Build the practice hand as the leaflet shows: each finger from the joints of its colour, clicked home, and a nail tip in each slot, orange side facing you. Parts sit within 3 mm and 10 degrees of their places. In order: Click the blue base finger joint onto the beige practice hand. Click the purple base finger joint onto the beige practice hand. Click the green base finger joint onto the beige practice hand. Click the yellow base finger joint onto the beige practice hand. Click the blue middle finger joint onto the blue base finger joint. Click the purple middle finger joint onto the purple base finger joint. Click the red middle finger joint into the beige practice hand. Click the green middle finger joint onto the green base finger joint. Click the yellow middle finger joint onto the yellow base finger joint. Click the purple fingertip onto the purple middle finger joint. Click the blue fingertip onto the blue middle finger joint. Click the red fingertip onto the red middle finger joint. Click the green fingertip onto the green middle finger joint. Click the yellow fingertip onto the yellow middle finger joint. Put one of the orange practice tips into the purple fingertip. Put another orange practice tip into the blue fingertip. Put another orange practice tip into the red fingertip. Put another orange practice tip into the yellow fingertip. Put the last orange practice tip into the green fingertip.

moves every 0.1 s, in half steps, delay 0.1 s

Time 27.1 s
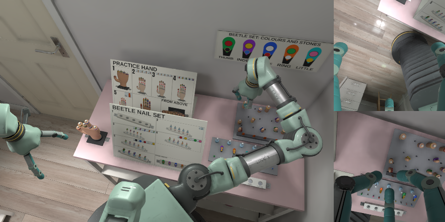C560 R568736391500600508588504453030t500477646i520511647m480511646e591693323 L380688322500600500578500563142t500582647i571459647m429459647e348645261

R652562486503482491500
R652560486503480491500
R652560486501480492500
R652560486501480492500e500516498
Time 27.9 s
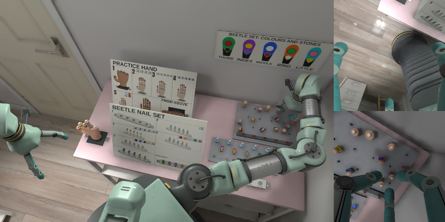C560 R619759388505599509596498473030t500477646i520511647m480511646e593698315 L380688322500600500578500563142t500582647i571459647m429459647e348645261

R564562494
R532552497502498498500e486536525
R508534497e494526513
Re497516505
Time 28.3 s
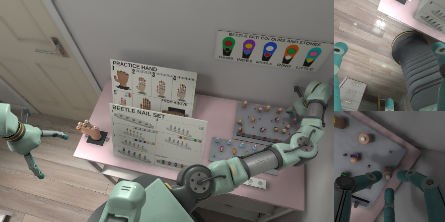C560 R631770387506599510597496475030t500477646i520511647m480511646e590702321 L380688322500600500578500563142t500582647i571459647m429459647e348645261

hold
R500496498
hold
hold
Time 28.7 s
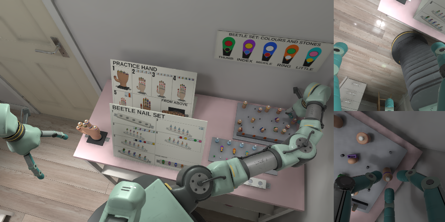C560 R631771387507599510597496475030t500477646i520511647m480511646e590704321 L380688322500600500578500563142t500582647i571459647m429459647e348645261

R497504496
R497512492
R499520492
R499524494
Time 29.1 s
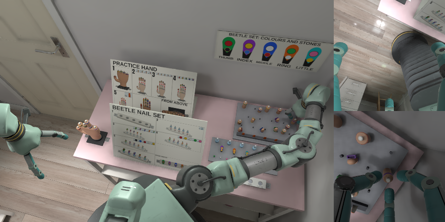C560 R630772387507599510597496475030t500477646i520511647m480511646e590705321 L380688322500600500578500563142t500582647i571459647m429459647e348645261

R499524496
R497522496
R499514496
hold
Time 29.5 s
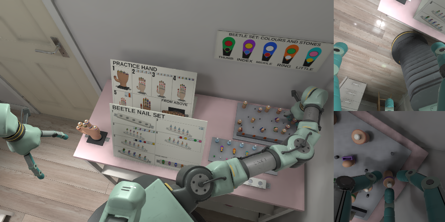C560 R630777386507599510597496475030t500477646i520511647m480511646e589707321 L380688322500600500578500563142t500582647i571459647m429459647e348645261

hold
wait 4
R497496496
hold
hold
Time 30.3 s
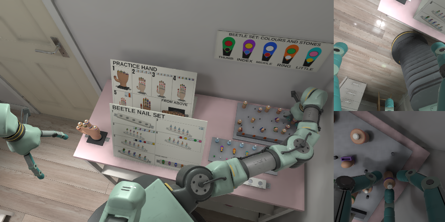C560 R630778386507599510597496475030t500477646i520511647m480511646e589707321 L380688322500600500578500563142t500582647i571459647m429459647e348645261

hold
Rt500503501i495498500m503498501
Rt500504501i495497500
Rt500504500i495497499m504498500
Rt500506500i495497500m505497500
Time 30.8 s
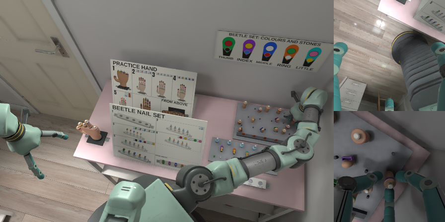C560 R630778386507599510597496475025t500480647i517510647m482510647e589707321 L380688322500600500578500563142t500582647i571459647m429459647e348645261

Rt500506500i495497500m505497500
Rt500505500i495497500m505497500
Rt500505497i493496496m506496496
Rt500515492i481489487m518489488
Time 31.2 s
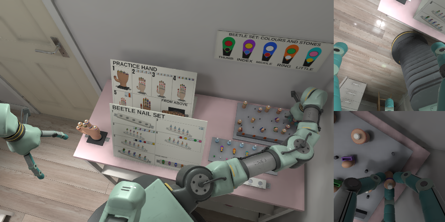C560 R630777386507599510597496475016t500484648i514508648m486508648e589707321 L380688322500600500578500563142t500582647i571459647m429459647e348645261

Rt500524486i471483477m529483478
Rt500526483i469482474m531482475
R499494496t500525484i470483476
R499476496
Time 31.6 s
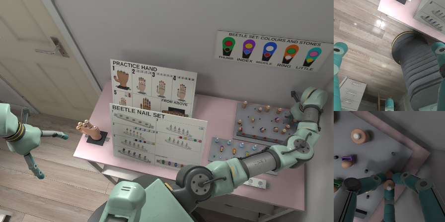C560 R630778386507599510597496475013t500486646i512507646m487508646e589707321 L380688322500600500578500563142t500582647i571459647m429459647e348645261

R497456496
R488436498
R474428500e509474480
R445426500500504500500e511476470
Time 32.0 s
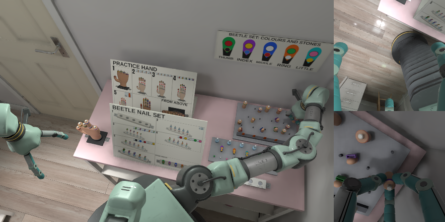C560 R630772386507599510597496475012t500486646i512507646m487508646e590704320 L380688322500600500578500563142t500582647i571459647m429459647e348645261

R415428503500508500500
R384434506500512500500
R362440508500516500500
R347446508500518502500e503488493
